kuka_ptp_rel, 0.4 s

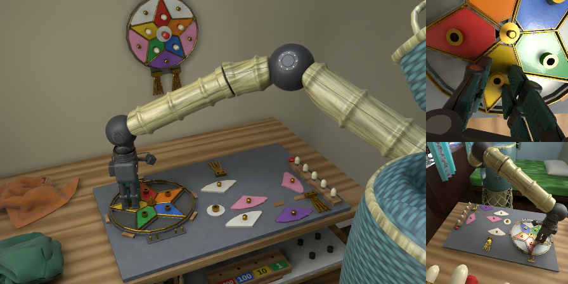R joints 117 -12 47 65 -40 -65 -4, 810 258 831, -1 1 -100, -84 54 1, 26. Torso joints 487. Camera -221 667 1626, 72 -49 -49, -58 -81 -3

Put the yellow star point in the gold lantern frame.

PTP_REL {A1 2.72, A2 1.42, A3 0.53, A4 2.79, A5 0.77, A6 -0.12, A7 0.24}
GRIP(39.3)
